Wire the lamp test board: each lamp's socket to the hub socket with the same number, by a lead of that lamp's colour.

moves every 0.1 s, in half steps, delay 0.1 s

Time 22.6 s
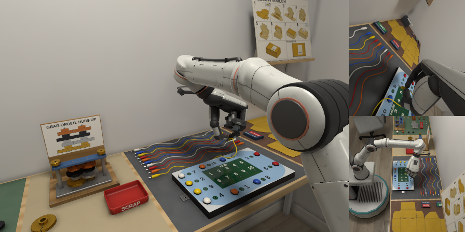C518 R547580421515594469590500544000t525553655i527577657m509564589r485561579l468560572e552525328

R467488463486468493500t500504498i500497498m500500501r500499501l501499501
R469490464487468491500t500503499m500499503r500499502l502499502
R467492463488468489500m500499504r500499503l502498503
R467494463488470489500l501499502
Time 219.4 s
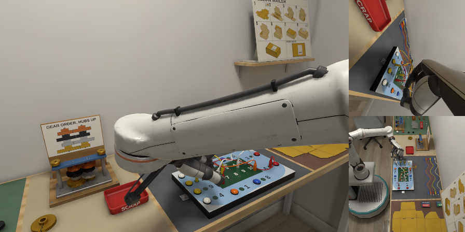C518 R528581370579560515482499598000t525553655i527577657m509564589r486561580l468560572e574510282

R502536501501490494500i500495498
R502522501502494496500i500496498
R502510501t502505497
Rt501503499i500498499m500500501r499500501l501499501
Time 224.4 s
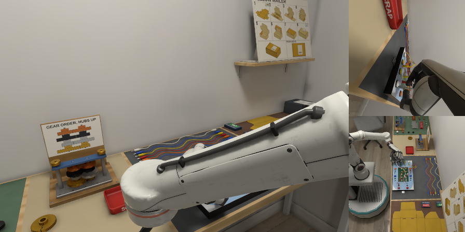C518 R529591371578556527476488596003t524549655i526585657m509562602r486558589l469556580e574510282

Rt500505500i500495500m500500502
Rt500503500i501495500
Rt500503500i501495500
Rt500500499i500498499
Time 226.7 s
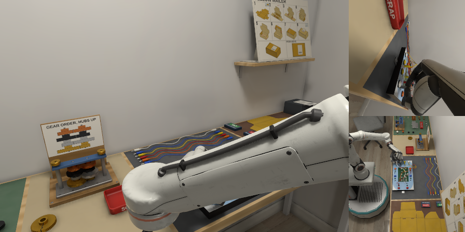C518 R530593371578557527476488596000t523556653i526578656m509564589r486561580l469559572e574510282

R505500498t502497500i500502500m500499508r500499506l501498504
Rt501492501i499507501m500497512r500497512l501497510
R503500499t500491501i498507501m500499506l501498506
R496498498i499506501m500500503l500499503
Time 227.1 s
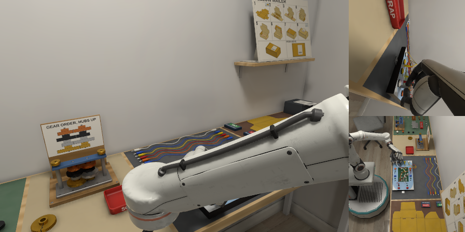C518 R530593370578557526476489596000t525552654i526583656m509561599r486558588l469556579e574510282

R486490497t500498500i499502500m500500503r500500503l500500502
R478470495m500500503
R474450493499500502500t501499500i500501499m500500503r500500502l501500502
R482434495496498512500t500498500i500502499m500500503l501500502
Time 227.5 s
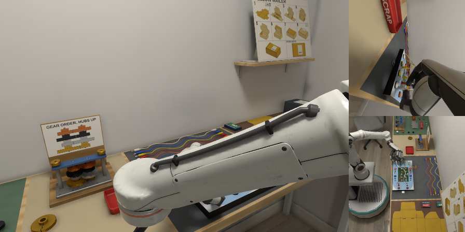C518 R526588370578556527476488596005t524548654i525586657m509561602r486558593l469556582e573510282

R494428499493496523500m499500503
R494428512489494530500i500501500l500499502
R486444527487494534500
R472462546489494535500
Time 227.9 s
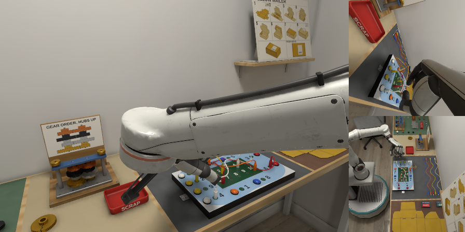C518 R523575371566571525474491596008t524546654i525588656m508561605r486557594l470555584e582510278

R462476559489494535500
R459484567488494537500
R459486567490494537500
R459490567491494536500
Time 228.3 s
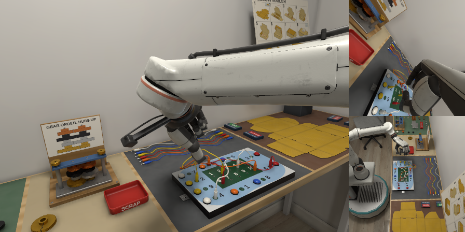C518 R513570383544588518473494596008t524546654i525588656m508561605r486557594l469555585e580510277

R459498567490494537500
R458508568490496537500
R459514567490496537500
R459522567490496537500
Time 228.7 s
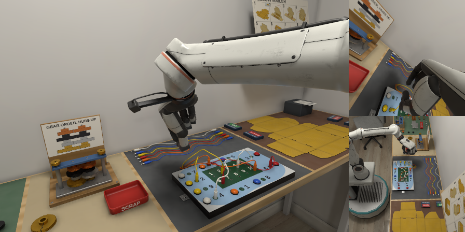C518 R502571397520597510471496596008t524546654i525588656m508561605r486557594l469555585e573510282

R461530567490496537500
R460542569488496537500
R461548567488496537500
R459554567487498538500
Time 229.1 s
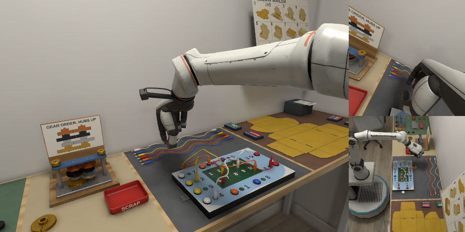C518 R491578411494600500469498595008t524546654i525588656m508561605r486557594l469555585e566510292

R459558567487498538500
R462560561487498538500
R469560551488500537500
R483560534488500537500
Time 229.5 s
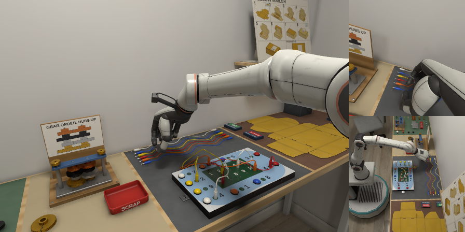C518 R481590425468594489467500594008t524546654i525588656m508561605r486557594l469555585e561514308

R494558515487500534500
R502544505492500525500
R503530499493500517500
R502514496
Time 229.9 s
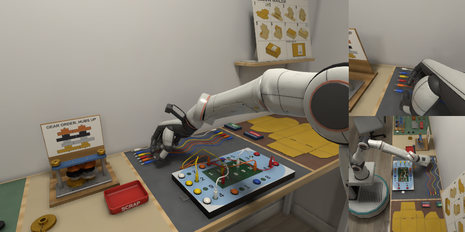C518 R478600428450584482466500594008t524546654i525588656m508561605r486557594l469555585e560518317

hold
hold
hold
hold
R491500491507502504500
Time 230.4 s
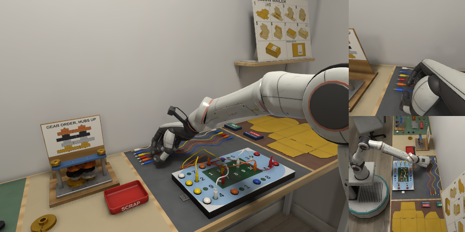C518 R478601428448583481466500594008t524546654i525588656m508561605r486557594l469555585e560518318

R483502485513502505500
R478508477519504507500
R478512477520504508500
R490518481510504503500
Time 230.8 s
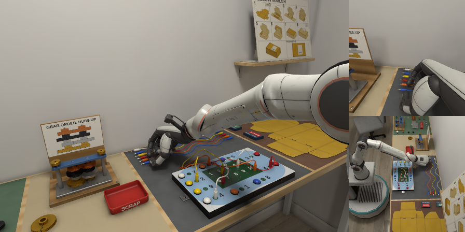C518 R474602425444582491468489594008t524546654i525588656m508561605r486557594l469555585e560516314

R502518488498502499500
R507514486488500496500
R512508481482498495500
R512506481482498495500t499497502
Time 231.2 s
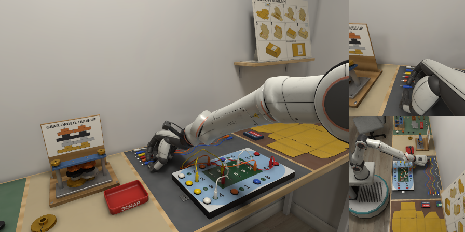C518 R474605422445583489469491595006t525548653i525588656m508561605r486557594l469555585e560516312

R512506486487500495500
Rt498497502
Rt498497501
hold
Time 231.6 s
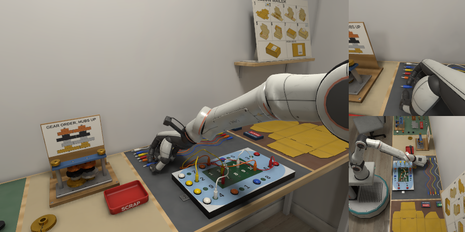C518 R476605420446583484469499595007t525546654i525588656m508561605r486557594l469555585e561516312

Rt499501501i500498500
Rt499504501i500496501
R502506496498500499500
Rt499504500i500495500
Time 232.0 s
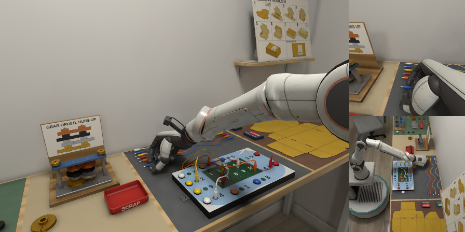C518 R476605419447583483469499595005t525548655i525586657m508561605r486557594l469555585e561516312

Rt499503500i500494500
hold
Rt499503500i501495500
Rt499503500i501494500
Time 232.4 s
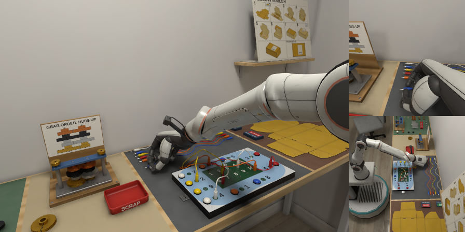C518 R476605419447583483469499595000t526551655i526581657m508561605r486557594l469555585e561516312

Rt499503500
Rt499501499i500498498
Rt499504498i500496497m500501498r500500497l501501498
Rt500506497i501493496m501500495r500500496l501501496
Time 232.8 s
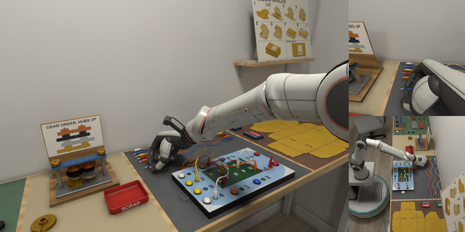C518 R476605419447583483469499595000t526552655i526578657m508561605r486557594l469555585e561516312

Rr500500496
Rm500500495r500500496l501501496
Rm500500496r500500496l501501496
Rt499506498m500500496r500501496
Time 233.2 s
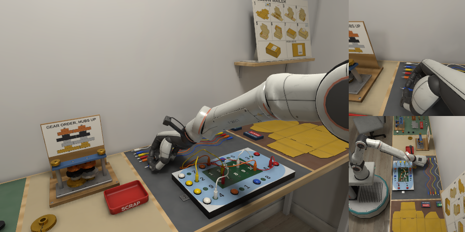C518 R476605419447583483469499595000t526552654i526577656m509562598r486557589l470557580e561516312

Rm500500496r500501496l500501497
Rm500500496r500501496l500501497
Rm500500496r500501496l500501497
Rm500501496r500501496l500501497
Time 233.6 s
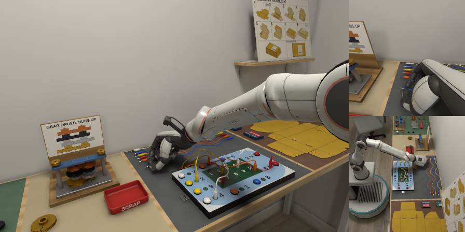C518 R476605419447583483469499595000t526552654i526577656m509562593r486558584l470558576e561516312

hold
Rm500502498r499501497l500501498
hold
Rm500501499r499502499
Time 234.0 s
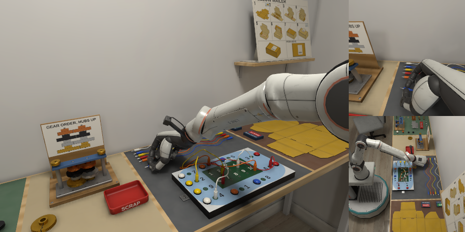C518 R476605419447583483469500595000t526552654i526577656m509563590r486559580l469559573e561516312

hold
hold
R499500497500500496500
R500492496503500490500
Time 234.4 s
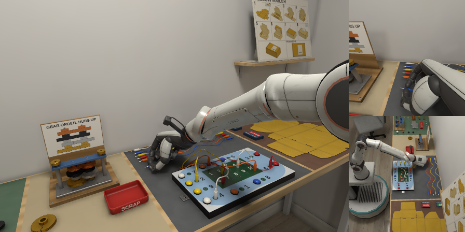C518 R476605419447583483469500595000t526553654i526577656m509564589r485561580l469559572e561516312

R502476492507500481500
R508458488511500474500t500505498i501495498r500501499
R528446476512502472500
R546446459511502474500t500506497
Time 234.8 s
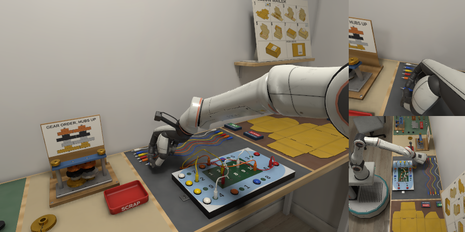C518 R478600418460591488469499595000t525553655i526577656m509564589r485561580l469559572e561514308

R559442447508502475500
R563444445508500475500
R564444445507500477500
R563444443506500476500
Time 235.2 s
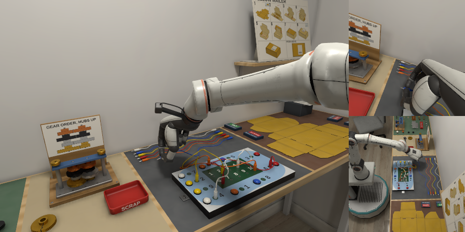C518 R491589407477597496471497596000t525553655i526577657m509564589r486561579l469559572e568510292

R563444443506502476500
R566444442506502476500
R566446442504500475500
R563446443504500475500
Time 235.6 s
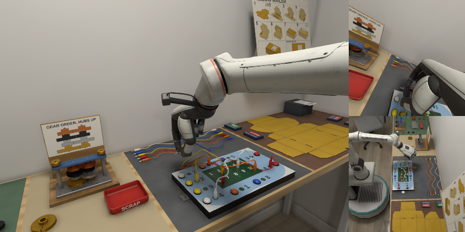C518 R506577395492600502472496596000t525553655i526577657m509564589r486561579l469559572e576510277

R564446445507502474500
R567450449507502474500
R572464470507502470500
R579478496507502465500
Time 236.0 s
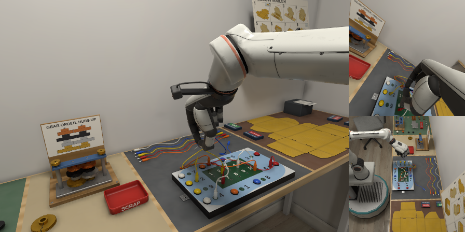C518 R521566385510599509472494596000t525553655i526577657m509564589r486561579l469559572e585512265

R577500526507504465500
R571518550509504466500
R569528563509504464500
R569530563509504464500
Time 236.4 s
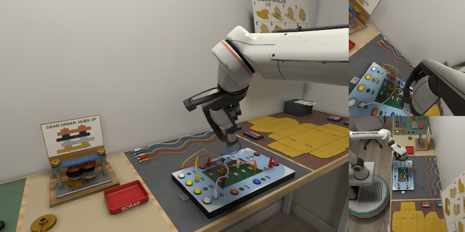C518 R538566392534593515473495596000t525553655i526577657m509564589r486561579l469559572e585512264

R567530562510504467500
R566532564511504465500
R562536559513504466500
R555546551513502466500
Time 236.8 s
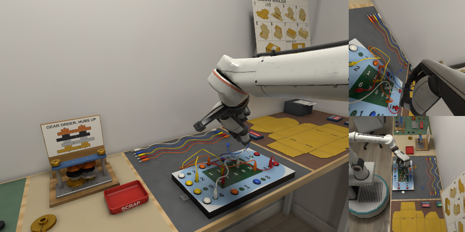C518 R553572405556581519475494597000t525553655i526577657m509564589r486561579l469559572e579511270

R536554535511502470500
R518558518508502475500
R506558505507502477500
R502552501507502481500
